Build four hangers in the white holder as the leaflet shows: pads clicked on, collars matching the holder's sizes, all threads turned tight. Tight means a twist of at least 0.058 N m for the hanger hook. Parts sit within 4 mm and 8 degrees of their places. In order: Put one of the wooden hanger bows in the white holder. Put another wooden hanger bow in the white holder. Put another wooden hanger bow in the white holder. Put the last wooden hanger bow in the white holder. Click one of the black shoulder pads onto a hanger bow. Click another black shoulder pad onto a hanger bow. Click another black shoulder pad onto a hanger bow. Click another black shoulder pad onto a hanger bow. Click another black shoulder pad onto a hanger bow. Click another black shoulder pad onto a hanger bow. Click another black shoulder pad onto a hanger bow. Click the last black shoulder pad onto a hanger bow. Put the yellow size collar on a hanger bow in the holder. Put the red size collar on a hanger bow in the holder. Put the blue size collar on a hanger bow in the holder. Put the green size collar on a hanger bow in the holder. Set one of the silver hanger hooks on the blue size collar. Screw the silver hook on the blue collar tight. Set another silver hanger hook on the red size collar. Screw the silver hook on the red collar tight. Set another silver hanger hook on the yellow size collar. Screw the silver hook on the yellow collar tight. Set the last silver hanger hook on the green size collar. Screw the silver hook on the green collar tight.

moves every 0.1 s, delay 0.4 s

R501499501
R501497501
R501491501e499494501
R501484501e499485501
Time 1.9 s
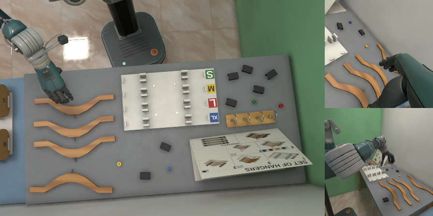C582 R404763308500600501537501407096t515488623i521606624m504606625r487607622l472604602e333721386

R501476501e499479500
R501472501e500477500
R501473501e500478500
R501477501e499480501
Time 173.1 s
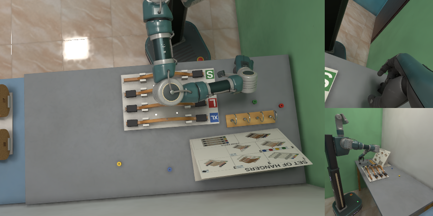C582 R581816341499600500519500598029t515516624i515577625m507543574r490540566l478539560e501748300

R504511501500501500500
R501506501
hold
hold
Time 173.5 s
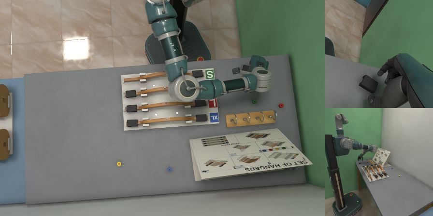C582 R596821342500600500529500596029t515516624i515577625m507543574r490540566l478539560e515751304

hold
R500504504
R501509507
R502514509500501500500
R503516509
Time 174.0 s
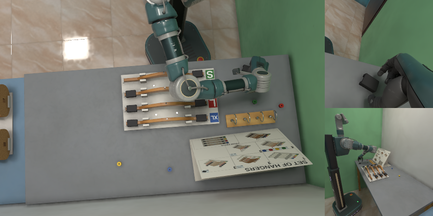C582 R597823342500600500529500596029t515516624i515577625m507543574r490540566l478539560e516753305

R502517507
R501515504
R500511501
R500508501
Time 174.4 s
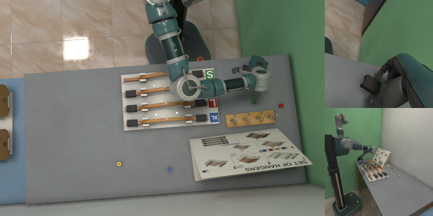C582 R597827345500600500530500595029t515516624i515577625m507543574r490540566l478539560e516755305

hold
R500501501
Re501497499
hold
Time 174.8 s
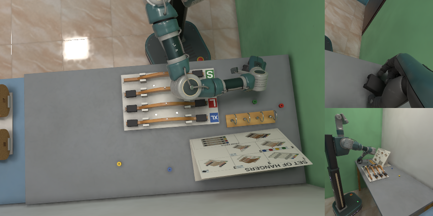C582 R597833346500600500530500595029t515516624i515577625m507543574r490540566l478539560e517759307

hold
Rt500502500i500498500
Rt500508500i500492500
Rt500511500i500489500
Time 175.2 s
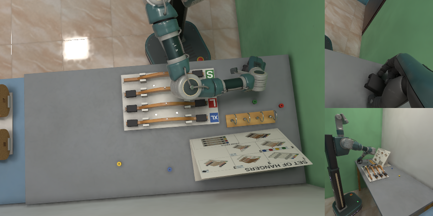C582 R597833346500600500530500595029t515516624i515577625m507543574r490540566l478539560e518759307

Rt500511500i500489500
Rt500506500i500496500
Rt500504499i501494499m500500499r500500499l501500499
Rt501511497i502487496m500500497r500500497l501500497
Rt502517495i503482494
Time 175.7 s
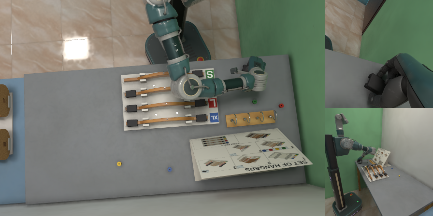C582 R597833346500600500530500595020t515522624i515571625m507543574r490540566l478539560e518759307

Rm500500497r500500497
Rt502520495i503481495m500500497r500500497l501500498
Rm500500497l501500498
Rm500500497r500500497l500500498
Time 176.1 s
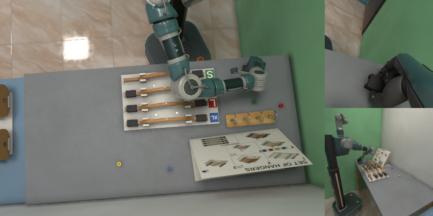C582 R597833346500600500530500595016t515525624i515568625m507543573r490540565l479539559e518759307

Ri502481494m500500497r500500497l500500498
R500499501
R500495501m500500497r500501497l500501498
R499490501
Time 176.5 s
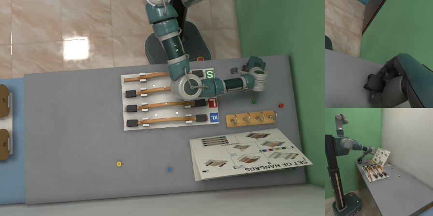C582 R597833346500600500530500595015t515526624i516567625m507543569r490540561l479539556e518759307

R492483501
R483478500499499500500m500501498r500501499l500501499
R469477498499497500500e472482487
R457480497499496500500
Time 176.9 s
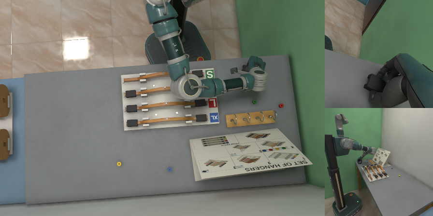C582 R597833346500600500530500595015t515526624i516567626m507543566r490540559l479540553e518759307

R450483497498496501500m500501500r499501499l500501499
R447485497498496501500
R447486497498496501500e453484494
R447486497499495501500e453483497
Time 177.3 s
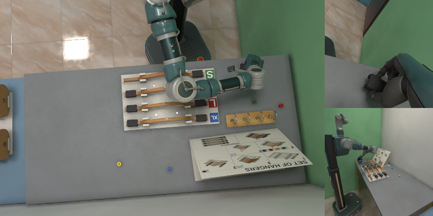C582 R590825345500600499528501596015t515526624i516567626m507544563r490541557l478541552e511753303

R447486497499495501500e452485501
R447486497498496501500e450487505
R447486497498496501500e449485508
R447485497498495501500
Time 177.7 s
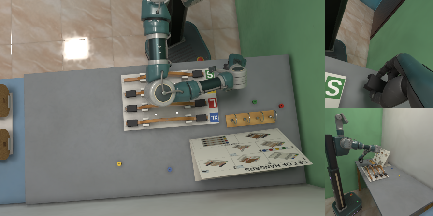C582 R569818343500600496523503597015t515526624i516567626m507545563r490542556l478542551e491747299

R447485497499495501500t503519495r500501500
R447485497499496502500
R447486497498496502500
R447486497498495501500e448485531
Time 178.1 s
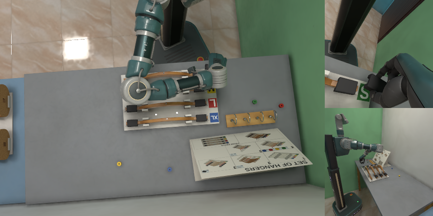C582 R546812341500600494517506598015t515526624i516567626m507545563r490542556l478542551e470740300

R447486497498495501500
R447487497499496501500
R447492496499496501500
R446497496498496501500
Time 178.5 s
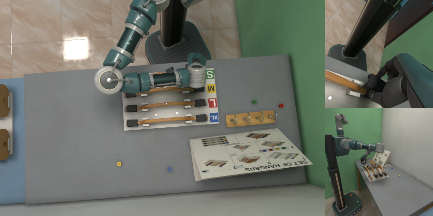C582 R524806338500600492510508599015t516526624i516567626m507545563r490543556l478542551e448736309

R446504496498495501500
R447510496498495501500
R448516496498496501500
R448520496498496501500
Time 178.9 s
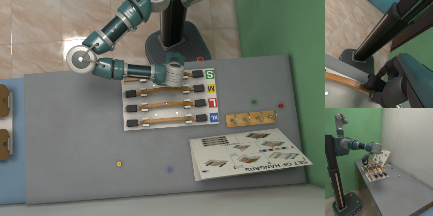C582 R501801336501599490504510599015t516526624i516567626m507545563r490543556l478542551e427732326

R450523496499496501500
R454526497499496501500
R463527498499497501500e493499520
R474525498498498501500
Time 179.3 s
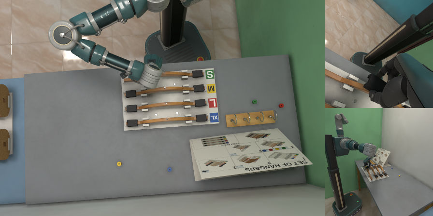C582 R479805334502599487498513599015t516526624i516567626m507545563r490543556l478542551e413731347

R486519499
R495512500
R500506500
hold
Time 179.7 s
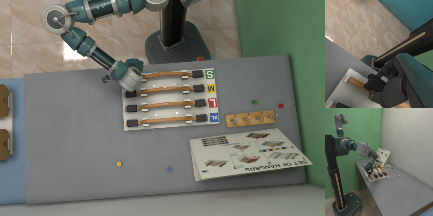C582 R460815332502599486492515599015t516526624i516567626m507545563r490543556l478542551e408729359

R501500501500500500500
hold
hold
R501500500
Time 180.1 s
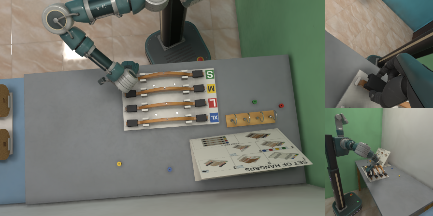C582 R456821331502599484491516598015t516526624i516567626m507545563r490543556l478542551e408729359

R501502500500500499500
R500504501499500498500
R500505501
R500506501499500499500
R501506500
R500504499
